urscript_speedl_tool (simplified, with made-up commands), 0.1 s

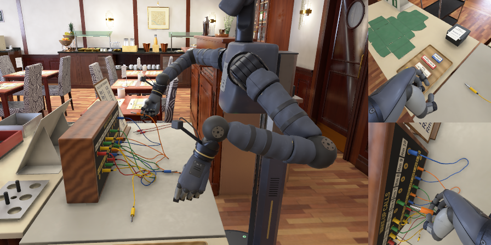R -207 396 1310, -38 37 -85, -12 89 44, 1, tips 18 35 105, 19 57 107, 7 45 62, -10 43 56, -22 42 51. L -9 446 716, -27 82 50, 31 -42 85, 11, tips 18 -29 107, 18 -66 107, 6 -43 74, -10 -41 66, -21 -39 60. Camera 635, 0 31 95, 100 -1 0

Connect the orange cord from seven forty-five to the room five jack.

right: speedl(in_tool([-0.052, -0.033, 0.237, 0.26, 0.12, 0.36]), a=5)
right: rq_move(255)
right: set_thumb([0.000, 0.000, 0.000])
right: set_index([0.000, 0.000, 0.000])
right: set_middle([0.000, 0.000, 0.000])
right: set_ring([0.000, 0.000, 0.000])
right: set_little([0.000, 0.000, 0.000])
left: speedl(in_tool([0.000, 0.000, 0.000, 0.00, 0.00, 0.00]), a=5)
left: rq_move(226)
left: set_thumb([0.000, 0.000, 0.000])
left: set_index([0.000, 0.000, 0.000])
left: set_middle([0.000, 0.000, 0.000])
left: set_ring([0.000, 0.000, 0.000])
left: set_little([0.000, 0.000, 0.000])
